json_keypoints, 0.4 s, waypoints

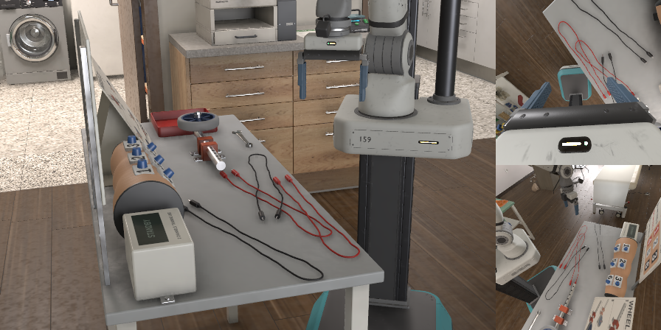R 491 -85 292, 0 0 -100, 0 -100 0, 110. Base. Camera 1863 97 624, -91 -24 -33, -25 97 -3
{"arm": {"points": [490.9, -85.4, 411.9, 490.8, -20.4, 291.9, 490.8, -150.4, 291.9]}, "base": [0.0, 0.0, 0.000]}

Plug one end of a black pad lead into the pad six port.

{"arm": {"points": [490.8, -85.3, 393.3, 490.7, -20.3, 273.3, 490.7, -150.3, 273.3]}, "base": [1.8, 0.0, -0.002]}
